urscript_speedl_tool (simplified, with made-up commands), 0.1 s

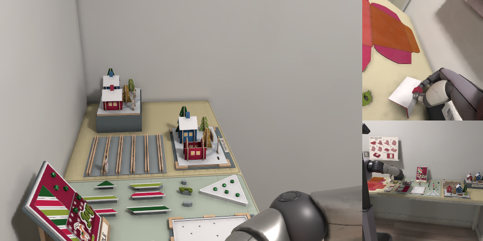R -100 569 174, 0 100 0, -80 0 -61, 2, tips 12 29 104, 13 51 106, 6 37 55, -8 34 49. Base. Camera 614, 1 43 90, 100 -1 0

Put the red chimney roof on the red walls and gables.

speedl(in_tool([-0.001, 0.001, -0.070, 0.00, 0.00, 0.00]), a=5)
rq_move(254)
set_thumb([0.000, 0.000, 0.000])
set_index([0.000, 0.000, 0.000])
set_middle([0.000, 0.000, 0.000])
set_ring([0.000, 0.000, 0.000])
set_base([0.000, 0.000, 0.00])
